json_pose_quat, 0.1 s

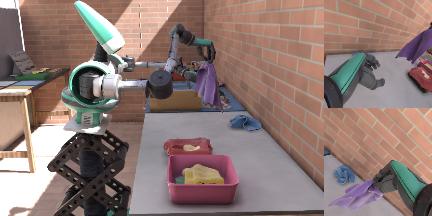R 585 46 403, 37 8 -93, 91 19 38, 0, tips 15 36 124, 22 49 125, 2 49 126, -13 47 121, -27 48 109. L 540 298 219, -8 -82 -57, -99 15 -7, 40, tips 15 -19 124, 21 -75 125, 4 -74 125, -13 -74 122, -28 -77 109. Base. Camera 348 -1544 600, 0 96 -27, 100 0 -2
{"right": {"position": [0.585, 0.046, 0.403], "rotation": [0.122, 0.618, 0.762, 0.149], "gripper": 0.000, "thumb": [0.015, 0.036, 0.124], "index": [0.022, 0.049, 0.125], "middle": [0.002, 0.049, 0.126], "ring": [-0.013, 0.047, 0.121], "little": [-0.027, 0.048, 0.109]}, "left": {"position": [0.540, 0.298, 0.219], "rotation": [0.331, 0.567, -0.681, 0.324], "gripper": 0.040, "thumb": [0.015, -0.019, 0.124], "index": [0.021, -0.075, 0.125], "middle": [0.004, -0.074, 0.125], "ring": [-0.013, -0.074, 0.122], "little": [-0.028, -0.077, 0.109]}, "base": [0.000, 0.000, 0.000]}

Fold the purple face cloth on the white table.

{"right": {"thumb": [0.020, 0.074, 0.105], "index": [0.018, 0.027, 0.114], "middle": [0.006, 0.037, 0.120], "ring": [-0.013, 0.048, 0.122], "little": [-0.027, 0.049, 0.109]}, "left": {"rotation": [0.331, 0.568, -0.681, 0.324]}}
